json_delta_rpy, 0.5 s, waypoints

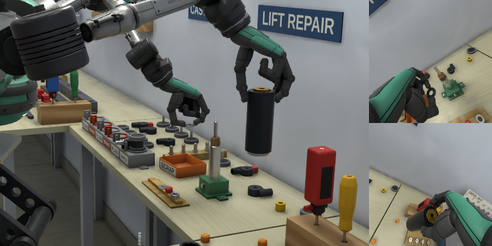R 609 -180 325, 1 -1 -100, 99 17 1, 44, tips 16 17 124, 24 76 125, 6 77 125, -10 43 56, -22 41 51. L 485 184 170, 10 -7 -99, -91 -41 -6, 11, tips 17 -28 107, 18 -65 108, 7 -44 67, -10 -42 59, -22 -40 53. Camera 444 -1297 535, 2 97 -23, 100 -1 2

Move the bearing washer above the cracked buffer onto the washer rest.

{"right": {"position": {"x": -0.6, "y": -0.3, "z": 1.8}, "grip": 0.31, "thumb": {"thumb_x": 1.0, "thumb_y": 24.9, "thumb_z": -6.0}, "index": {"index_x": -1.1, "index_y": -11.1, "index_z": -2.0}, "middle": {"middle_x": 0.3, "middle_y": -12.7, "middle_z": -3.7}, "ring": {"ring_x": -0.1, "ring_y": 0.3, "ring_z": -0.2}, "little": {"little_x": 0.6, "little_y": -0.8, "little_z": 0.7}}, "left": {"position": {"x": -69.8, "y": 17.3, "z": -91.7}, "rotation": {"roll": 0.7, "pitch": 0.1, "yaw": 0.0}, "grip": 0.00, "thumb": {"thumb_x": -0.1, "thumb_y": -1.2, "thumb_z": -1.6}, "index": {"index_x": 0.3, "index_y": 5.2, "index_z": -2.2}, "middle": {"middle_x": 0.0, "middle_y": 0.0, "middle_z": 0.1}, "ring": {"ring_x": 0.0, "ring_y": 0.0, "ring_z": 0.5}, "little": {"little_x": 0.4, "little_y": -0.7, "little_z": -0.3}}}
